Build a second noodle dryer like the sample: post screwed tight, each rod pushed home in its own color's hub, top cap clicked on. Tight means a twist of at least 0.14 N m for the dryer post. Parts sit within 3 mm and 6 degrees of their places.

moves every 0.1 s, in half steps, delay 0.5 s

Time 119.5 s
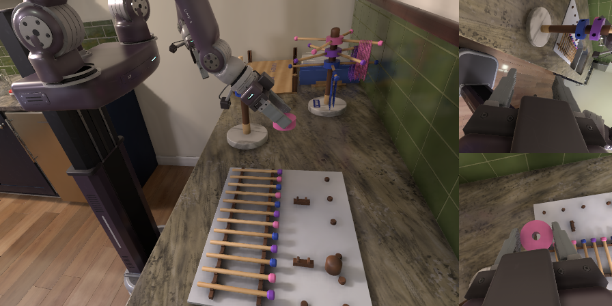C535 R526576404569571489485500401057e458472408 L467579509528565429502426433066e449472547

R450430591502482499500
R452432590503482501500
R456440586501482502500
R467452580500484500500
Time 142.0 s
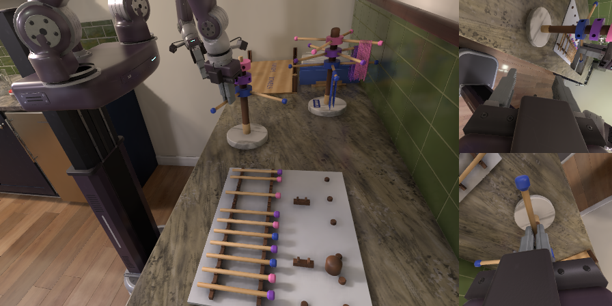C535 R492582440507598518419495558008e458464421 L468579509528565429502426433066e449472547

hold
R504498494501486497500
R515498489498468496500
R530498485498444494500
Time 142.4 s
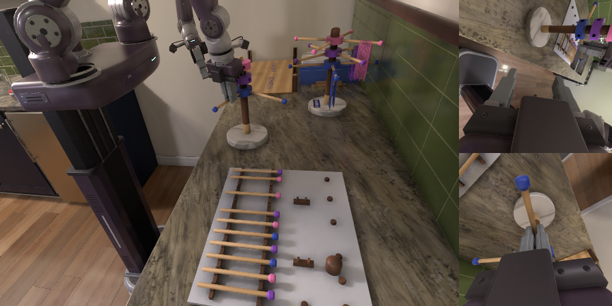C535 R493582441507598518419495558008e458464422 L467579509528565429502426433066e449472547

R543498484499424492500
R553498491500412489500
R556498498500408489500
R553498508502410488500
R550498515504416489500
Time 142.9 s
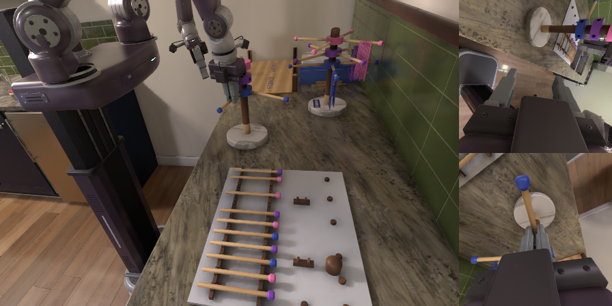C535 R496582439505598519408497538008e460465420 L467579509528565429502426433066e449472547

R539498520505426491500
R531498522506436493500
R521500519507450495500
R516500517507460497500
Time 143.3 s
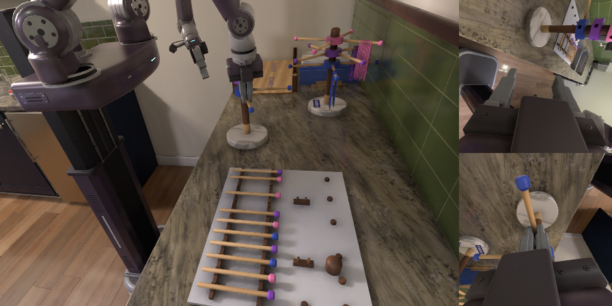C535 R507582438498598519404503473008e466472418 L468579508528565429502426433066e449472547

R507500512506474499500
R503500507504484500500
R499498503503494501500
hold
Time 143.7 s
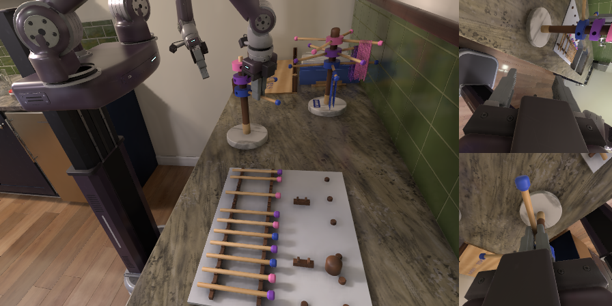C535 R515582442492598520428508432008e470479420 L468579509528565429502426433066e449472547

hold
hold
hold
hold
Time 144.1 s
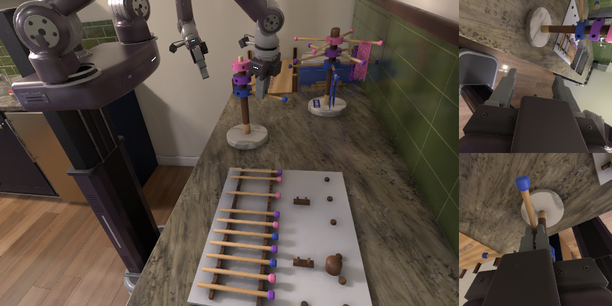C535 R517582444489597522438510422008e471482420 L468579509528565429502426433066e449472547

R496498500500500500515
hold
R497498499
hold
R499496498
R498484496
R495470493
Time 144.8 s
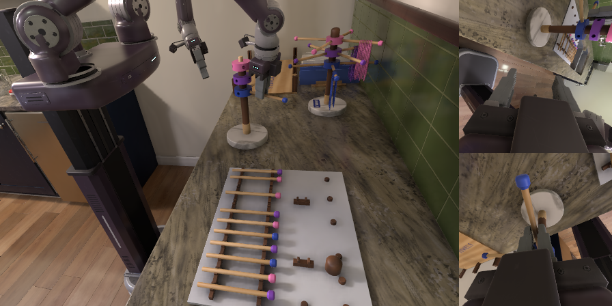C535 R516582444489597522438510422023e471481421 L467579509528565429502426433066e449472547

R490460476500496500500
R486460456499492498500
R481476425496490495500
R475498402493488494500
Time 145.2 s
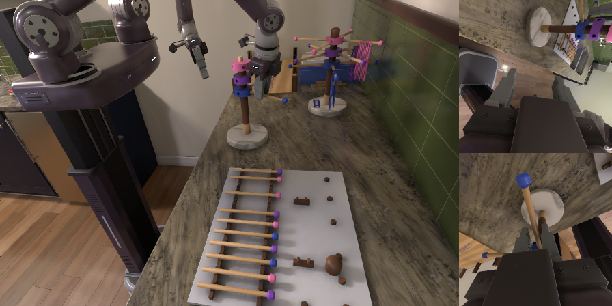C535 R517581444489597522438510423023e471481420 L468579509528565429502426433066e449472547

R472518390494484496500
R472530388494484496500
R470540389492484497500
R471544391492484497500
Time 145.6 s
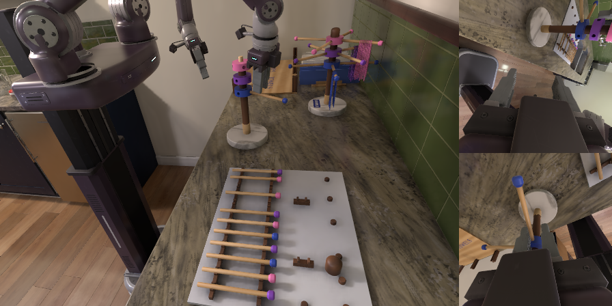C535 R514574436490597520441511420023e468473415 L467579509528565429502426433066e449472547

R471548391491486499500
R469550392492486501500
R471550391494486501500
R469550392494488502500
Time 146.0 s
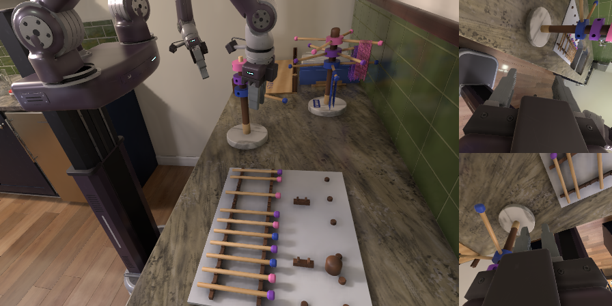C535 R509580413491598515451509413023e467472404 L468579508528565429502426433066e449472547

R471548391493488503500
R468550390493488503500
R469550392495486504500
R470548393498486505500
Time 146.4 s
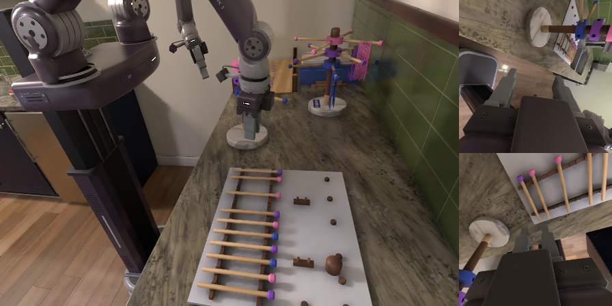C535 R503591390490599510461506408023e468478392 L467579509528565429502426433066e449472547

R471546397498488505500
R472544405497488503500
R477534427497490503500
R484520452497492503500
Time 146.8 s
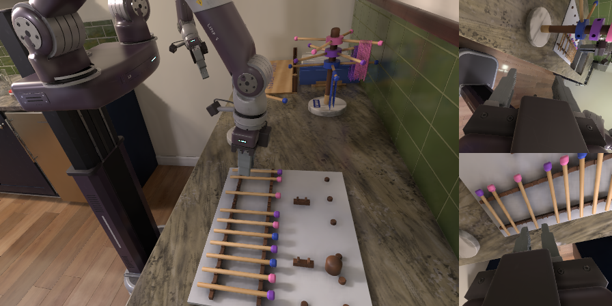C535 R497601367486599507469502405023e469487378 L467579509528565429502426433066e449472547

R492508477
hold
hold
Re506496498 Le501500497
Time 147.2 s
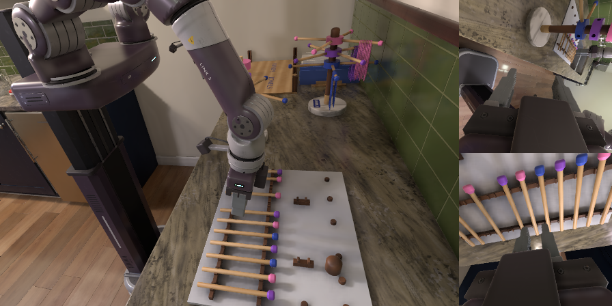C535 R492610348482598505477501403023e467497366 L467579508528565429502426433066e449472547

hold
hold
hold
R498514501 Le492500492
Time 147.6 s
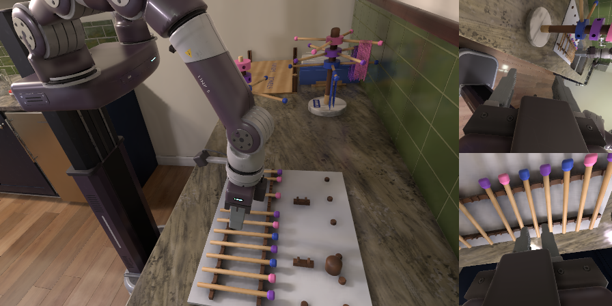C535 R491611345481598504479500402023e467499365 L467579508528565429502426433066e449472547

R496532502
R496544500
R497546499
R496538502
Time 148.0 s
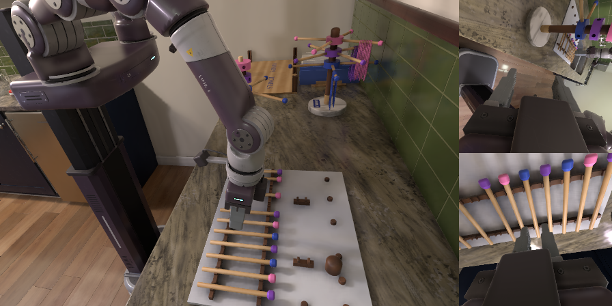C535 R491611345481598504479500402023e467499365 L467579508528565429502426433066e449472547

R498522501
R500510500
hold
hold
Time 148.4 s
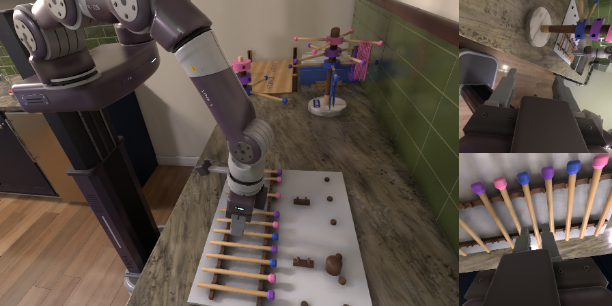C535 R491620345481598504479500402023e468507364 L467578508528565429502426433066e448472546

R497498499500500500477
hold
hold
hold
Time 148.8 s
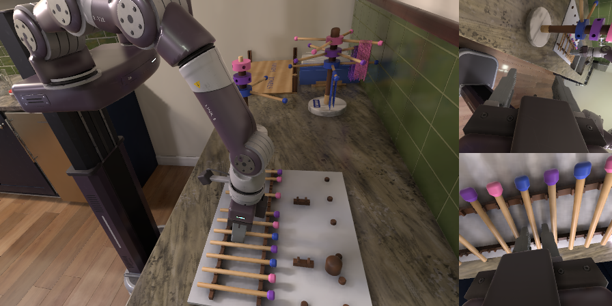C535 R491623346481598504479500402023e468510364 L467579508528565429502426433066e448472546

hold
hold
R498484501
R498468505499504498500
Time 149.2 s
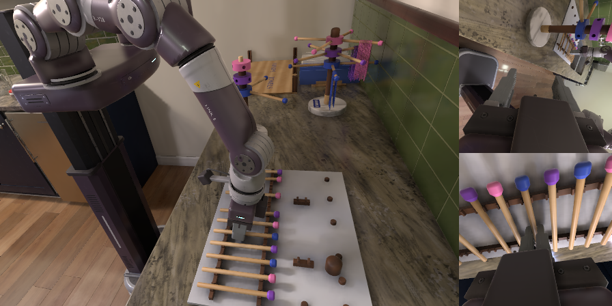C535 R491623345481598504479500402008e468510364 L467579508528565429502426433066e448472546

R495454524497518497500
R493448549494534496500
R495452574491552495500
R493460596491566493500
R492464608492572492500
R491464611496574491500
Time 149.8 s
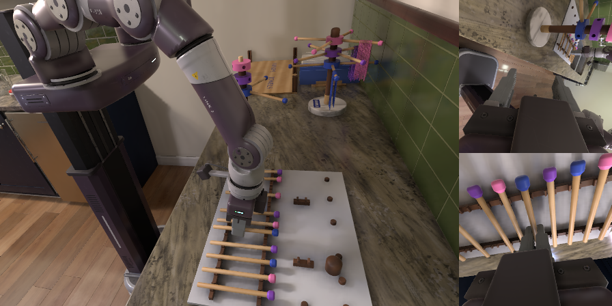C535 R491618347483598504474499404008e468503365 L468579508528565429502426433066e448472546

R491466611500572489500
R490466609502570490500
R491464611504572494500
R491464611507570495500
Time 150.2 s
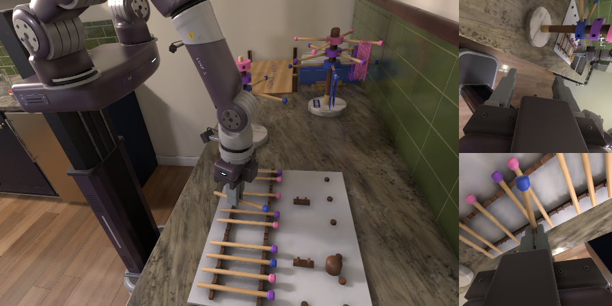C535 R490609366490599502435495424008e468489377 L467579508528565429502426433066e448472546

R491462611509568496500
R492458608512566497500
R491452606515568500500
R492448603516568502500
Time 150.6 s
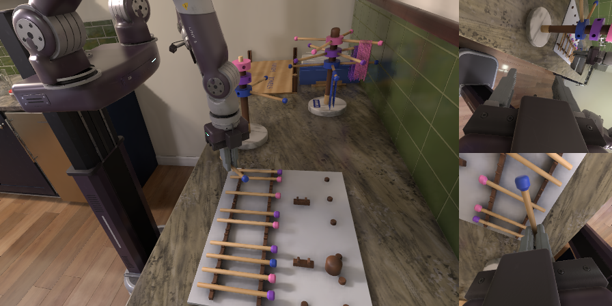C535 R488601389498600504405500468008e467478392 L467579508528565429502426433066e448472546

R494448598517564504500
R498452586517554504500
R506462569512540503500
R510474554508526503500
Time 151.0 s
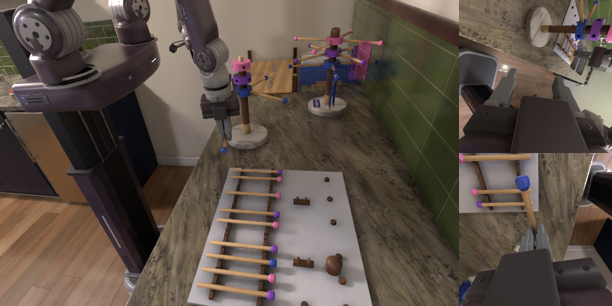C535 R487593412504599510402502517008e462470406 L468579509528565429502426433066e448472546

R511486537505512502500
R511494519
hold
hold
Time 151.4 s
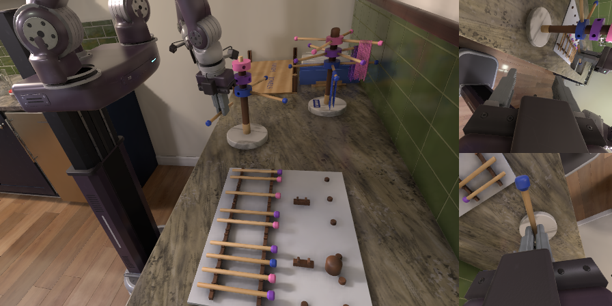C535 R487584431508598517416497554008e457463416 L467579509528565429502426433066e448472546

hold
R498498501
R499498503
R502500504
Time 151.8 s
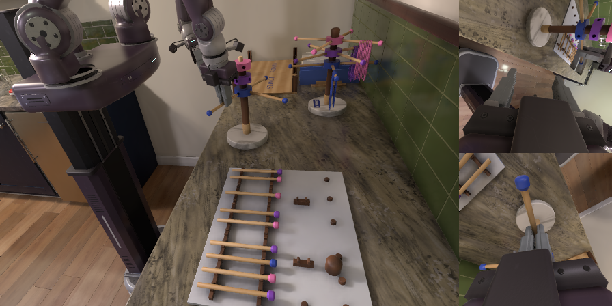C535 R489582436507598518419495558008e457462419 L468579509528565429502426433066e448472546

R502500506
R505498507
R506498508
R504498509
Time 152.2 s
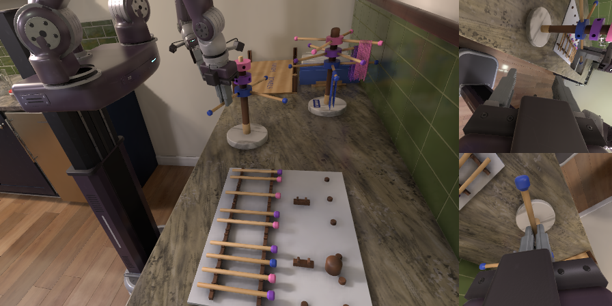C535 R489582436507598518419495558008e457462419 L467579509528565429502426433066e448472546

R504498509
R505498507
R505498507
R503498507
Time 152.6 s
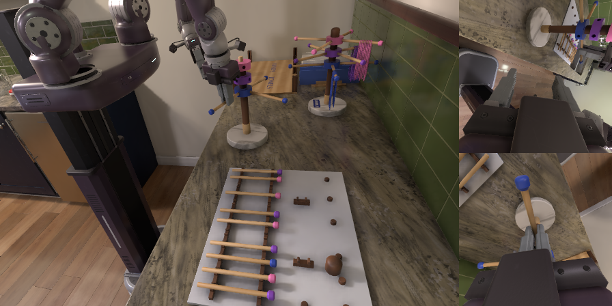C535 R490582438507598518419495558008e457463420 L467579509528565429502426433066e448472546

R502498506
hold
hold
R497498499
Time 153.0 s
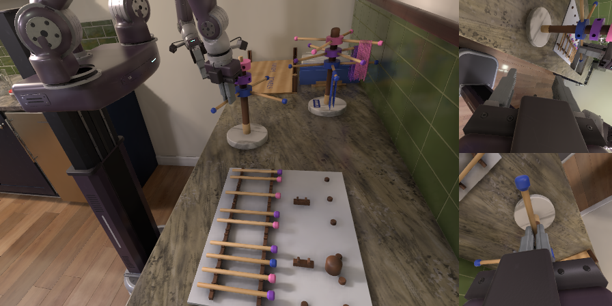C535 R492582440507598518419495558008e458463421 L467579509528565429502426433066e448472546

hold
R501498497500494500500
R508498492499482498500
R520498487500462496500
R536498482499436492500
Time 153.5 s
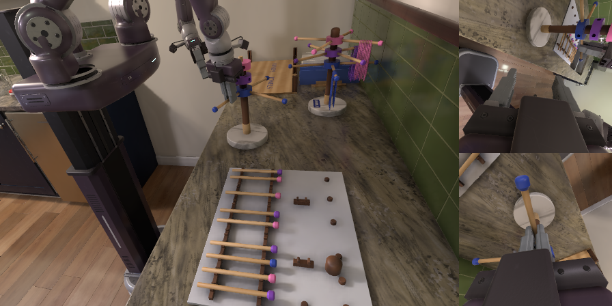C535 R492582441507598518419495558008e458464422 L467579509528565429502426433066e448472546

R548498484498418490500
R553498492500410489500
R555498501502408488500
R552498510502412488500
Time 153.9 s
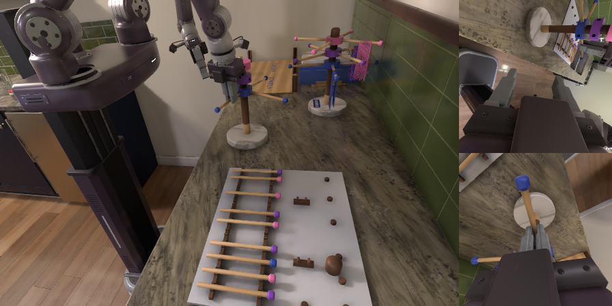C535 R495582440506598519411496546008e459465420 L467579509528565429502426433066e448472546

R546498517504420489500
R537498519506430493500
R526498519507442495500
R519498518507454497500
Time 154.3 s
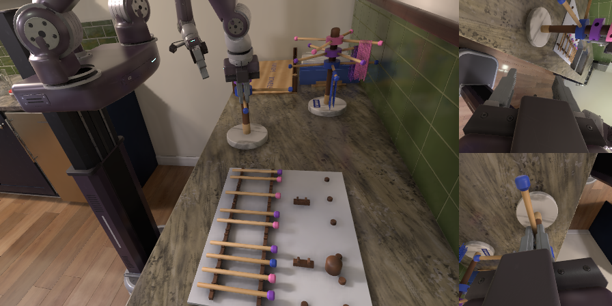C535 R506582438499598520402503483008e465471418 L468579508528565429502426433066e448472546

R513500514506466498500
R506500508504478500500
R502498504503488501500
hold
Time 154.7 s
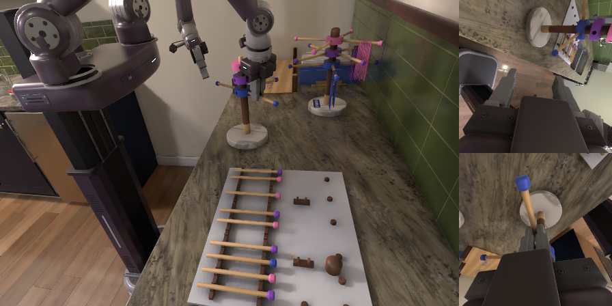C535 R514582442493598521424508435008e469478420 L468579509528565429502426433066e448472546

R497498499
hold
hold
R496498500
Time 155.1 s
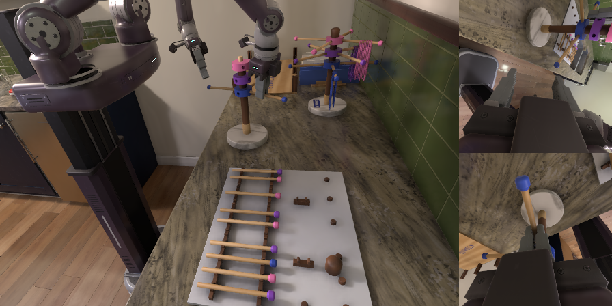C535 R517582444489597522438510422008e471482420 L467579509528565429502426433066e448472546

hold
hold
R496498500500500500515
hold
hold
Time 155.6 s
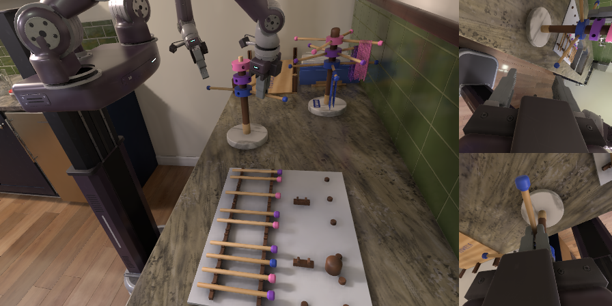C535 R517582444489597522438510422008e471482420 L467579509528565429502426433066e448472546

hold
R498496496
R498484496
R495470493
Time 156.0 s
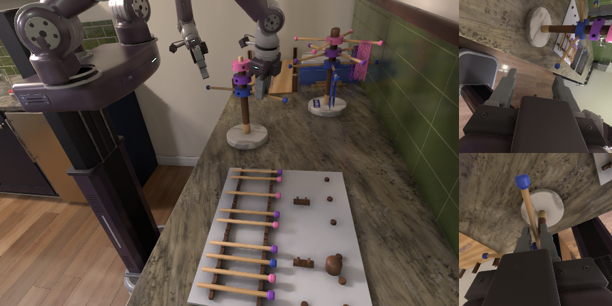C535 R516582445489597522438510422023e471482421 L467579509528565429502426433066e448472546

R490460476500498500500
R487458454499494498500
R480476424498490494500
R476498399495488493500
R473516386493486494500
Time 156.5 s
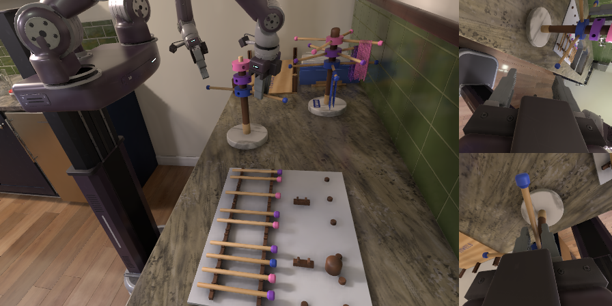C535 R517580444489597522438510422023e470479420 L468579509528565429502426433066e448472546

R472526384492486497500
R471534386492486497500
R472540388492486497500
R469542387493488499500
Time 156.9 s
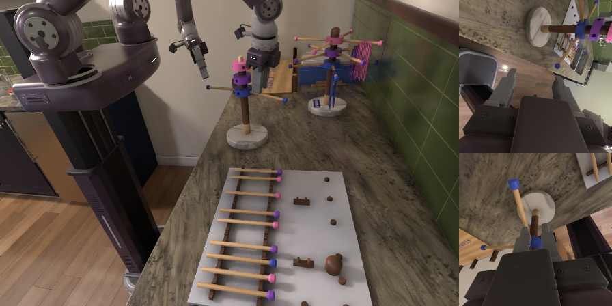C535 R513574433491598520442511419023e467472412 L467579509528565429502426433066e448472546

R468542385493488499500
R468544385493490499500
R470544384492490501500
R471542386493488503500
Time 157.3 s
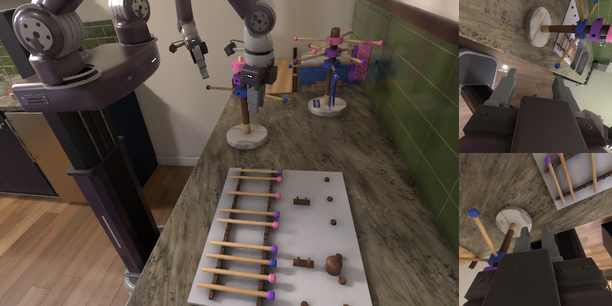C535 R508581409492599515451509413023e467472401 L468579509528565429502426433066e448472546

R471542386494488502500
R469542387494490502500
R470542389495490504500
R469542387495488504500
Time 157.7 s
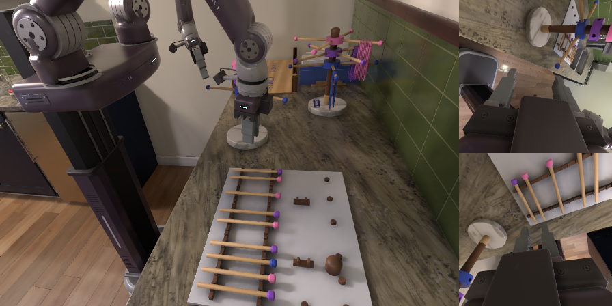C535 R502590385492599511458506409023e468477387 L467579509528565429502426433066e448472546

R470542389496486506500
R469542392498486505500
R473538401498488505500
R478528424498490505500
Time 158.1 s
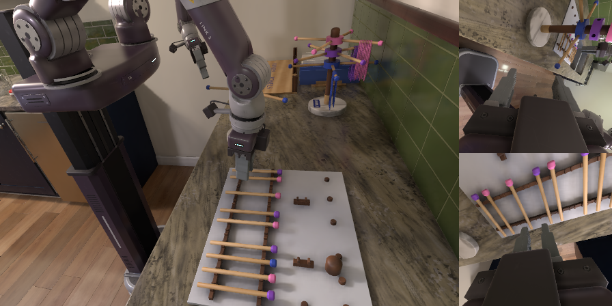C535 R496599362488599507466503406023e467486372 L467579508528565429502426433066e448472546

R486518452499492503500
R492508477
hold
hold
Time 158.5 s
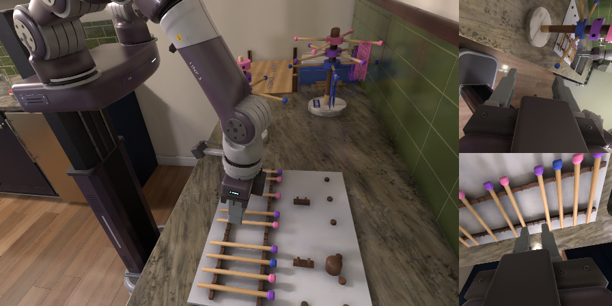C535 R490608339484598506475501403023e464499359 L467579508528565429502426433066e448472546

hold
hold
hold
hold
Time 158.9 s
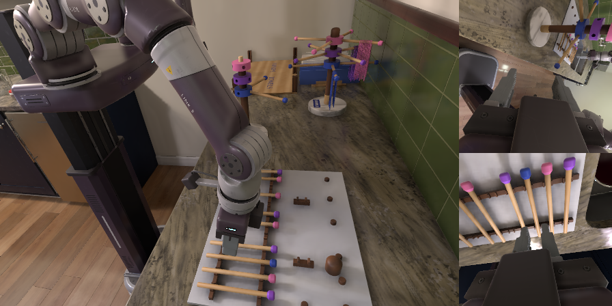C535 R487611330481598505479501402023e462503356 L467579508528565429502426433066e448472546

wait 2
R498516501
R498534501
R496544502
R497546499
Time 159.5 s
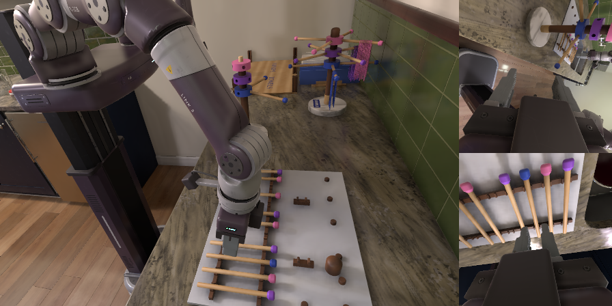C535 R487611330482598505479501402023e462503356 L467579508528565429502426433066e448472546

R497536499
R498524501
R498510501
hold
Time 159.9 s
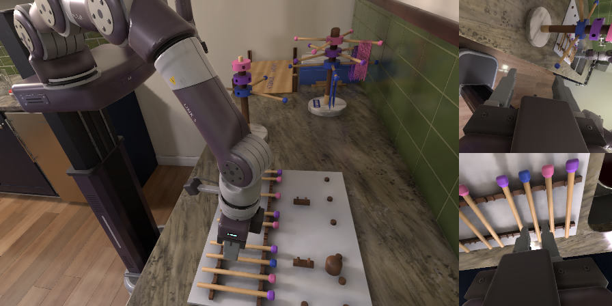C535 R487617330481598505479501402023e463509356 L467579508528565429502426433066e448472546

hold
R498498501500500500477
hold
hold
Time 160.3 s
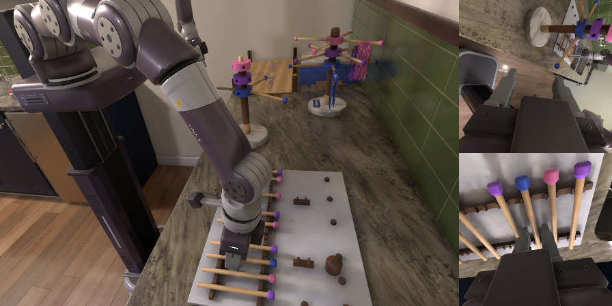C535 R487623330481598505479501402023e463514356 L467579508528565429502426433066e448472546

hold
hold
hold
R498482501
R498466505497504499500
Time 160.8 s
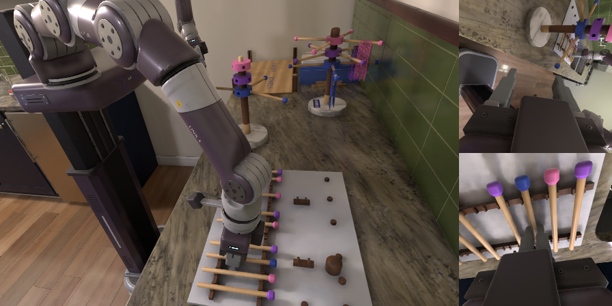C535 R487623330481598505479501402008e463514356 L467579508528565429502426433066e448472546

R498454527495516498500
R496452552494532496500
R497456580491548495500
R495464600491562493500
R496468613492568492500
R495470615494568492500
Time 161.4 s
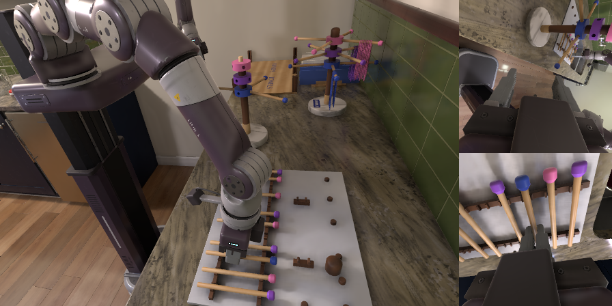C535 R487619331482598504476499403008e463507357 L467579508528565429502426433066e448472546

R497472614496566491500
R497472614501564491500
R495472615503562492500
R495470615505562491500
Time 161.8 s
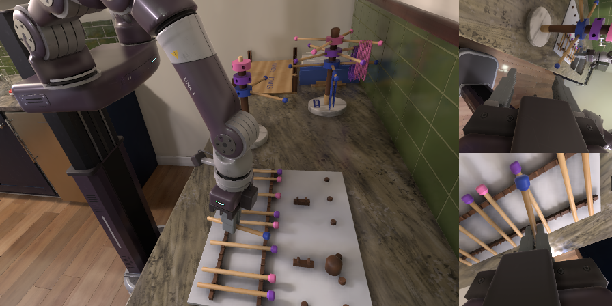C535 R487611348488599501442494419008e465492368 L467579508528565429502426433066e448472546

R495470615506560493500
R497470614508558494500
R497468614511558495500
R495464611514558498500
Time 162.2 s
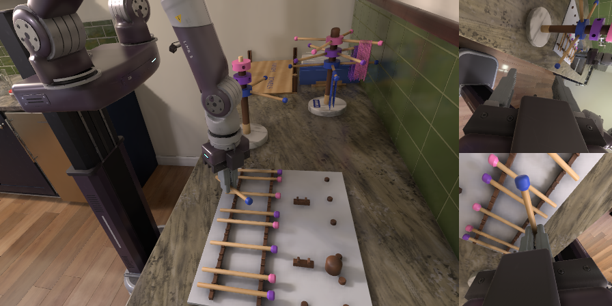C535 R487605373496600502411497455008e466481383 L467579508528565429502426433066e448472546

R494456609515558500500
R496450608516558502500
R497450599517554504500
R499452590518550506500
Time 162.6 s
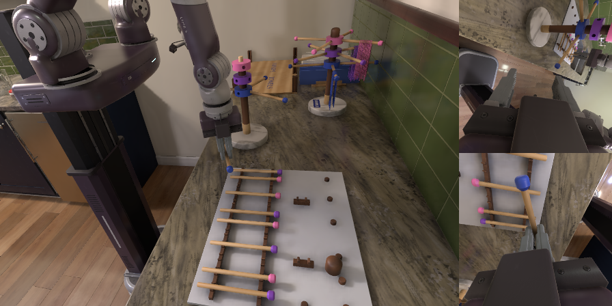C535 R487598397503600505400503497008e464474399 L467579509528565429502426433066e448472546

R504460575513538505500
R509474557509522505500
R513488536505510502500
R511494519
